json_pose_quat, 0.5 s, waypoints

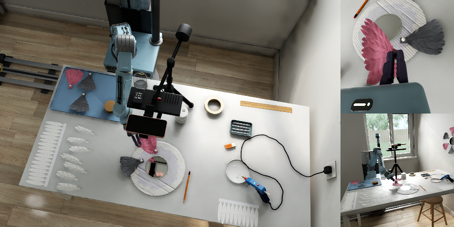R 691 238 94, 67 51 -54, 61 -80 -1, 6. Base. Camera 1146 436 1617, -40 -4 -92, -18 98 4
{"arm": {"position": [0.691, 0.238, 0.094], "rotation": [0.157, -0.831, -0.278, -0.456], "gripper": 0.006}, "base": [0.000, 0.000, 0.000]}

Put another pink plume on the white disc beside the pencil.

{"arm": {"position": [0.776, 0.410, 0.078], "rotation": [0.166, -0.835, -0.355, -0.387]}}
